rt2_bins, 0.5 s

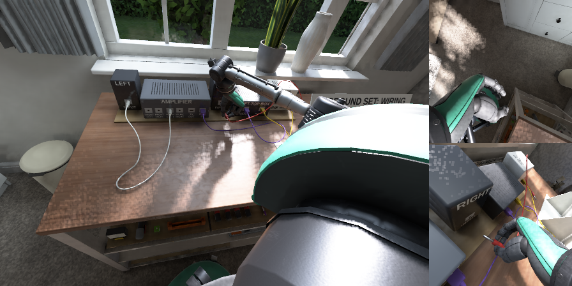R 466 -549 65, 12 14 -98, -37 -91 -17, 10, tips 15 36 124, 23 61 125, 6 61 125, -10 42 58, -22 41 52. L 467 314 220, 32 -58 -75, 26 -70 66, 22, tips 15 -28 125, 24 -65 126, 6 -65 126, -10 -40 66, -21 -39 59. Base. Head -46 40. Camera 130 -61 497, 42 -55 -72, -71 -70 12

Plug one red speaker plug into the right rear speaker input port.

0 153 109 125 145 125 94 255 128 128 128 128 128 128 128 128 128 128 128 128 128 128 128 128 128 128 128 128 128 195 128 128 128 128 128 128 128 128 128 128 128 128 128 128 128 128 128 128 128 128
